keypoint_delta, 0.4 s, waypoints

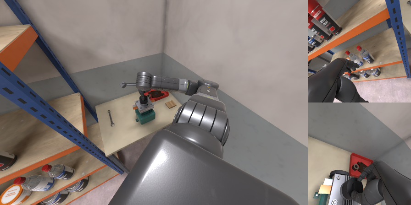R -73 473 492, 0 100 0, -11 0 99, 15, tips 16 26 124, 15 68 126, 7 45 63, -10 43 56, -22 42 51. L -394 575 -69, 0 100 0, 80 0 -60, 96, tips 15 12 123, 21 -106 124, 4 -106 125, -13 -107 122, -28 -104 102. Base. Head -58 47. Camera 717, 0 74 68, 100 0 0

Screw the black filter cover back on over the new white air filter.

R501500499528500509473500492t499496500i500504500m500500507r500498506l500498505 L501500500 B500500500 E500500
